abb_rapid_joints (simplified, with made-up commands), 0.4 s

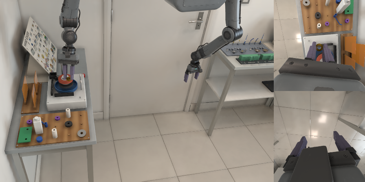R joints -22 11 -9 68 -8 -44 12, 170 -270 669, 0 0 -100, 11 -99 0, 94. L joints -2 105 -82 98 -25 -2 66, -17 684 992, -33 15 -93, 42 91 -1, 25. Torso joints 636. Base. Camera -1148 839 1777, 71 -35 -61, -38 -92 8
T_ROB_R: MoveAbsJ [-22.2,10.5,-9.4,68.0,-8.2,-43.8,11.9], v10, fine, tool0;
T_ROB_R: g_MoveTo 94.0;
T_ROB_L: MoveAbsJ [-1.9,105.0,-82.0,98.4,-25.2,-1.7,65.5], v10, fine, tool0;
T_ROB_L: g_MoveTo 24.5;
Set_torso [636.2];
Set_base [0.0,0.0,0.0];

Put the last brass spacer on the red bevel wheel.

T_ROB_R: MoveAbsJ [-22.3,10.5,-9.4,68.0,-8.2,-43.8,11.9], v10, fine, tool0;
T_ROB_L: MoveAbsJ [1.6,103.6,-65.4,97.2,-49.2,-2.9,66.8], v300, fine, tool0;
T_ROB_L: g_MoveTo 0.1;
Set_base [-0.1,-0.2,0.0];
